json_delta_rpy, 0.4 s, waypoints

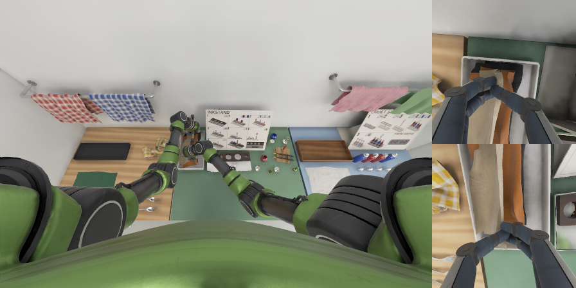R 453 171 83, 13 16 -98, 0 -99 -17, 0, tips 0 0 139, 12 2 144, -12 8 145. L 637 157 82, 22 8 -97, 1 -100 -8, 0, tips 0 -13 137, 12 -20 145, -12 -19 145. Base. Head 0 63. Camera 98 1 959, 46 0 -89, 0 -100 0

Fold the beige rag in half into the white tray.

{"right": {"position": {"x": 0.1, "y": 20.1, "z": 43.4}, "rotation": {"roll": -0.4, "pitch": 0.6, "yaw": 0.1}, "thumb": {"thumb_x": 0.0, "thumb_y": 14.5, "thumb_z": -9.0}, "index": {"index_x": 0.0, "index_y": -14.6, "index_z": -8.0}, "middle": {"middle_x": 0.0, "middle_y": -17.1, "middle_z": -8.4}}, "left": {"position": {"x": 0.5, "y": 20.6, "z": 44.8}, "rotation": {"roll": 0.9, "pitch": -0.1, "yaw": -0.1}, "thumb": {"thumb_x": 0.0, "thumb_y": -9.9, "thumb_z": -7.1}, "index": {"index_x": 0.0, "index_y": 14.4, "index_z": -5.5}, "middle": {"middle_x": 0.0, "middle_y": 14.7, "middle_z": -5.3}}, "base": {"forward": 0.0, "left": -0.4, "turn_left": 0.0}}
